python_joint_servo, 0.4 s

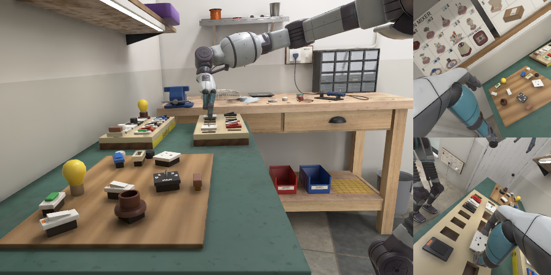R joints 98 68 -87 85 124 -71 -85, 661 -433 62, 1 1 -100, -4 100 1, 31, tips 22 22 153, 22 90 155, 9 56 79. L joints 87 62 -28 123 70 -105 44, 609 331 412, 0 0 -100, -100 0 0, 119, tips 22 14 152, 30 -130 154, 6 -130 154. Torso joints 482. Base. Camera 586 748 261, 8 -97 -24, -100 -7 -4
right.servo_j([1.705, 1.192, -1.523, 1.486, 2.158, -1.247, -1.491])
right.gripper.move(0.031)
right.move_thumb(0.022, 0.022, 0.153)
right.move_index(0.022, 0.090, 0.155)
right.move_middle(0.009, 0.056, 0.079)
left.servo_j([1.514, 1.078, -0.487, 2.151, 1.221, -1.832, 0.766])
left.gripper.move(0.119)
left.move_thumb(0.022, 0.014, 0.152)
left.move_index(0.030, -0.130, 0.154)
left.move_middle(0.006, -0.130, 0.154)
torso.move(0.482)
base.move(0.000, 0.000, 0.000)

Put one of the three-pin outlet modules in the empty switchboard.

right.servo_j([1.704, 1.192, -1.523, 1.485, 2.156, -1.248, -1.491])
right.gripper.move(0.034)
right.move_thumb(0.021, 0.020, 0.153)
right.move_index(0.022, 0.093, 0.155)
left.servo_j([1.517, 1.076, -0.488, 2.150, 1.221, -1.834, 0.766])
